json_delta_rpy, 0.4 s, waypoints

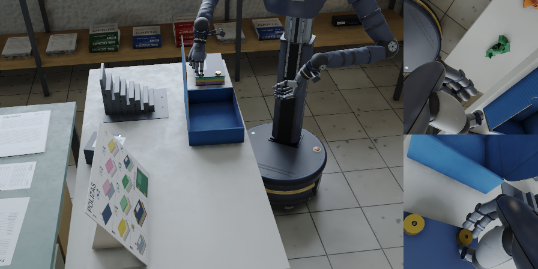R 308 -355 865, 0 -1 -100, 98 21 0, 20, tips 14 28 124, 24 67 125, 4 60 124, -10 43 56, -22 42 51. L 389 41 906, 33 -92 -21, 7 -20 98, 24, tips 15 -28 124, 21 -66 125, 4 -66 125, -12 -67 122, -28 -69 109. Base. Camera 2096 474 2046, -71 -33 -62, -41 91 -2

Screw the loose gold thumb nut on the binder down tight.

{"right": {"position": {"x": 0.0, "y": 1.1, "z": 11.9}, "rotation": {"roll": 0.0, "pitch": 0.1, "yaw": 0.3}, "grip": 0.36, "thumb": {"thumb_x": 1.3, "thumb_y": -7.9, "thumb_z": 0.6}, "index": {"index_x": -0.1, "index_y": 6.4, "index_z": 0.1}, "middle": {"middle_x": 1.5, "middle_y": 13.8, "middle_z": 1.2}, "ring": {"ring_x": 0.0, "ring_y": -1.6, "ring_z": 5.7}, "little": {"little_x": 0.8, "little_y": -2.5, "little_z": 5.5}}, "left": {"position": {"x": -0.2, "y": 0.4, "z": -0.3}, "rotation": {"roll": -0.2, "pitch": -0.2, "yaw": -0.4}, "thumb": {"thumb_x": 0.1, "thumb_y": 0.2, "thumb_z": 0.0}, "index": {"index_x": 0.0, "index_y": -0.1, "index_z": 0.0}, "middle": {"middle_x": 0.0, "middle_y": -0.1, "middle_z": 0.0}, "ring": {"ring_x": 0.0, "ring_y": -0.1, "ring_z": 0.0}, "little": {"little_x": -0.1, "little_y": 0.0, "little_z": 0.0}}, "base": {"forward": 0.0, "left": -0.3, "turn_left": 0.0}}
